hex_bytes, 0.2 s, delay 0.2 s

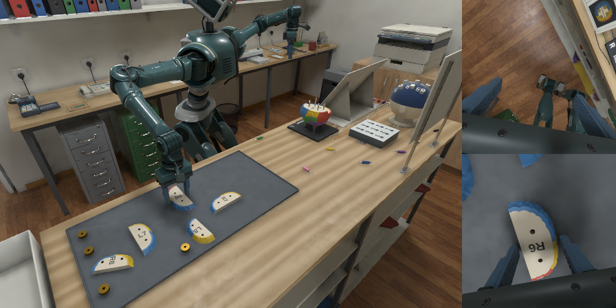R -195 615 668, -2 100 -2, -78 -3 -62, 64. L 323 358 1535, 0 100 0, -12 0 -99, 110. Base. Camera 642, -1 56 83, 100 2 0

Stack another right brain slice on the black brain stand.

7FD7FF8068008008006C0800800800800800800000800800800
